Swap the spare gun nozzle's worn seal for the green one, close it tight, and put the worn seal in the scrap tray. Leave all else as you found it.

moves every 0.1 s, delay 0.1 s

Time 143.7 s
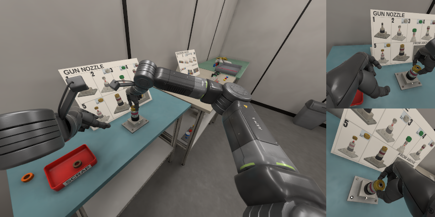C536 R470582358500600500445500583012t505529623i518566625m506545563r490543556l478542551e562547330 L450572321537574556583500445036t515488624i515419626m507457574r490460566l478460559e386547241

R501498500500523499500t518536485
R502498500500519499500
R503498500500513499500
R502499499500497500500t518536484
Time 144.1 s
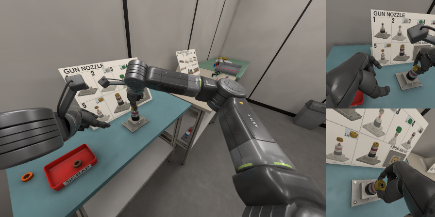C536 R470582358500600500470500595011t506529623i518565625m506545563r490543556l478542551e557544330 L450571320537574556583500445036t515488624i515419626m507457574r490460566l478460559e387547241

hold
Rt519536484
hold
hold
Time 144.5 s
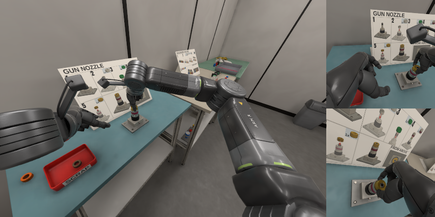C536 R470582357499600500467500594011t507529623i518565625m506545563r490543556l478542551e557544330 L450571320537574556583500445036t515488624i515419626m507457574r490460566l478460559e386547240

R500499499500500500500t519536484
hold
hold
R501499499
Rt515530488i503473489
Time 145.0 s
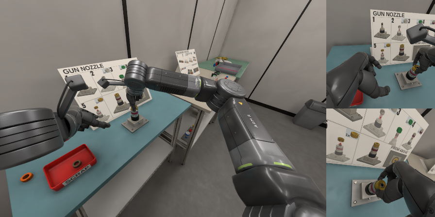C536 R469582357499600500466500594011t510529624i517565625m506545563r490543556l478542551e557544330 L450571320537574556583500445036t515488624i515419626m507457574r490460566l478460559e386547241

Rt506512497i500490497
R502498500t500499500i500501500
R502498500500502500500t500499500
hold
R501496500t501500500i500500499
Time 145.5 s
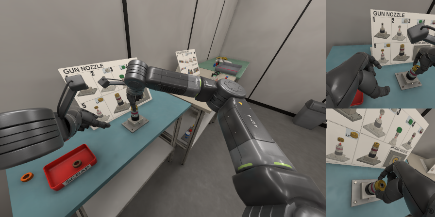C536 R470582357499600500467500594015t509527624i517567626m506545563r490543556l478542551e557544331 L450571320537574556583500445036t515488624i515419626m507457574r490460566l478460559e387547241

R501493499t501497500i500503500
R501486499t503489500i499510500m500499505r500499504l500499501
R501479499499500502500t504484500i498516500m500498507l501498505
R503471500498500506500t504490500i498512500m500499509r500497505l500498504
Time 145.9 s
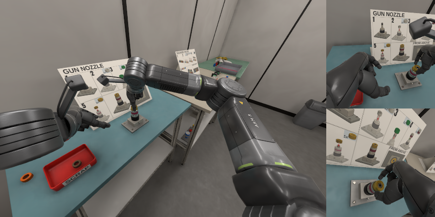C536 R470579358499600500468500595024t511520624i517574626m506544565r490542558l478541551e557544330 L450571320537574556583500445036t515488624i515419626m507457574r490460566l478460559e386547240

R507466501496500511500t503496500i499503500m500500506r500499505l501498504
R520470504495500515500t501501500i499497500m500501504r500499505l500499505
R532477507494500518500e547508493
R543485510494500518500e558512488
